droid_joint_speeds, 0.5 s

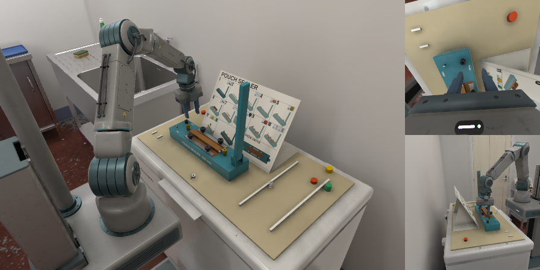R joints -51 38 -24 94 14 51 119, 523 292 119, 4 -5 -100, 99 -10 5, 43. Torso joints 551. Base. Camera -73 -601 764, 48 66 -58, 78 -62 -6

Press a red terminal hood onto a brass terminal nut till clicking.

[0.21, 0.60, 0.24, -1.00, -0.21, 0.32, -0.71, 0.60, 0.000, 0.000, 0.000, 0.000]
